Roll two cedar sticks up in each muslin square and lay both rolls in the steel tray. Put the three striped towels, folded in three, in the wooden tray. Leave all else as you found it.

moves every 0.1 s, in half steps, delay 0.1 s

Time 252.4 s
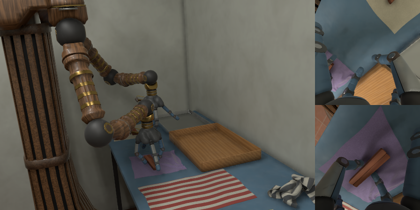C515 R474677633500600500596500528040t500471679i645500658m500530679r354500658e433602538 L481652702500600500476500597042t500531679i646500657m500470678r356500659e413590781

R502500499500498500500i502500498r499500499
R502498499
R502498500
R502500500
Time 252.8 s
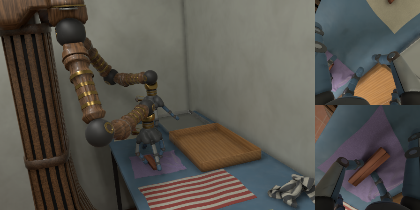C515 R475677633500600500596500529039t500471679i644500659m500529679r355500659e433602538 L481652702500600500476500597042t500531679i646500657m500470678r356500659e413590781

R502500500500498500500
hold
R502498499
hold
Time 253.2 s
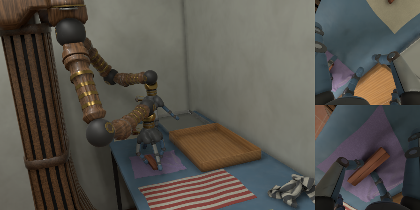C515 R476677633500600500596500530039t500471679i644500659m500529679r355500659e434602538 L481652702500600500476500597042t500531679i646500657m500470678r356500659e413590781

R498500500
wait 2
Rt500502500i502500498m500498500
Rt500506500m500495500
Rm500494500
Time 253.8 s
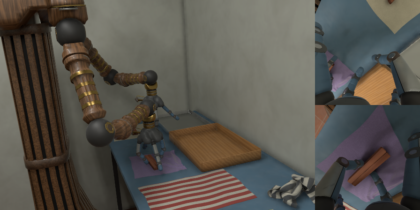C515 R476677633500600500596500530037t500472679i644500660m500528679r355500659e434601538 L481652702500600500476500597042t500531679i646500657m500470678r356500659e413590781

Rt500502499i502500498m500497499r499500499
Rt500504497i500500499m500492496r501500501
Rt500504499i504500496m500496499r498500498
Ri505500496m500496499r498500498
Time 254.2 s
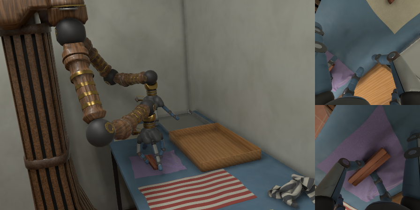C515 R476677633500600500596500529032t500474679i641500662m500526679r356500659e434602538 L481652702500600500476500597042t500531679i646500657m500470678r356500659e413590781

Rt500505499i505500496m500495499
Ri504500496m500494498r497500497
Rt500505498i501500499m500493498r497500497
R500496500i502500498m500492497
